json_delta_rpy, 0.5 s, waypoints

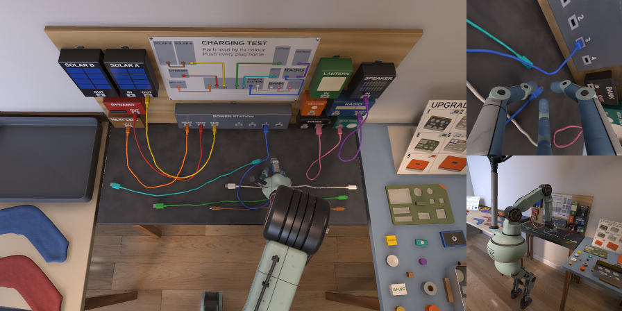R 548 -80 808, 80 9 -59, 38 -84 39, 26, tips 0 -22 147, 18 11 147, -18 10 147. Base. Camera 178 31 1877, 35 2 -94, 9 -100 1

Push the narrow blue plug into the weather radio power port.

{"arm": {"position": {"x": 8.9, "y": -7.8, "z": -23.8}, "rotation": {"roll": 0.0, "pitch": 0.0, "yaw": -4.3}, "thumb": {"thumb_x": 0.0, "thumb_y": 0.3, "thumb_z": -0.4}, "index": {"index_x": -0.3, "index_y": -0.3, "index_z": -0.4}, "middle": {"middle_x": -0.1, "middle_y": 0.1, "middle_z": -0.5}}, "base": {"forward": 0.2, "left": 0.0, "turn_left": 0.0}}
